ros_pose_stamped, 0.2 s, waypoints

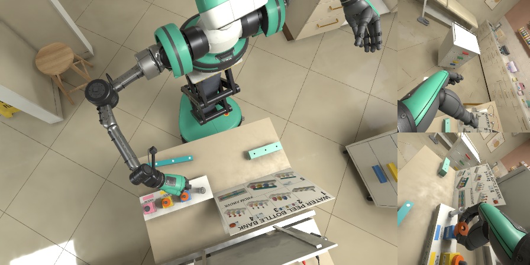R 481 -410 178, 21 -5 -98, 50 86 7, 27, tips 15 25 124, 24 67 125, 6 68 125, -10 43 56, -22 42 51. L 384 315 545, 86 -39 -34, -22 -87 44, 96, tips 15 12 123, 21 -106 124, 4 -106 125, -13 -107 122, -28 -104 102. Base. Camera 543 -349 1110, -24 12 -96, 45 89 0
right_pose: {position: {x: 0.4805, y: -0.4102, z: 0.1780}, orientation: {x: 0.263, y: 0.959, z: 0.006, w: 0.107}}
right_gripper: {position: 0.0273}
right_thumb: {thumb_x: 0.0148, thumb_y: 0.0250, thumb_z: 0.1239}
right_index: {index_x: 0.0238, index_y: 0.0665, index_z: 0.1251}
right_middle: {middle_x: 0.0060, middle_y: 0.0681, middle_z: 0.1252}
right_ring: {ring_x: -0.0101, ring_y: 0.0434, ring_z: 0.0558}
right_little: {little_x: -0.0220, little_y: 0.0421, little_z: 0.0507}
left_pose: {position: {x: 0.3838, y: 0.3153, z: 0.5447}, orientation: {x: 0.818, y: 0.024, z: 0.516, w: 0.252}}
left_gripper: {position: 0.0960}
left_thumb: {thumb_x: 0.0150, thumb_y: 0.0120, thumb_z: 0.1231}
left_index: {index_x: 0.0211, index_y: -0.1056, index_z: 0.1242}
left_middle: {middle_x: 0.0040, middle_y: -0.1062, middle_z: 0.1253}
left_ring: {ring_x: -0.0126, ring_y: -0.1069, ring_z: 0.1215}
left_little: {little_x: -0.0281, little_y: -0.1044, little_z: 0.1022}
base: {forward: 0.0000, left: 0.0000, turn_left: 0.000}

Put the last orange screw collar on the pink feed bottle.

right_pose: {position: {x: 0.4865, y: -0.4652, z: 0.1845}, orientation: {x: 0.314, y: 0.947, z: 0.003, w: 0.072}}
right_gripper: {position: 0.0121}
right_thumb: {thumb_x: 0.0169, thumb_y: 0.0529, thumb_z: 0.1149}
right_index: {index_x: 0.0222, index_y: 0.0527, index_z: 0.1209}
right_middle: {middle_x: 0.0057, middle_y: 0.0531, middle_z: 0.1192}
right_ring: {ring_x: -0.0103, ring_y: 0.0436, ring_z: 0.0556}
right_little: {little_x: -0.0216, little_y: 0.0421, little_z: 0.0506}
left_pose: {position: {x: 0.3842, y: 0.3152, z: 0.5446}, orientation: {x: 0.818, y: 0.025, z: 0.516, w: 0.252}}
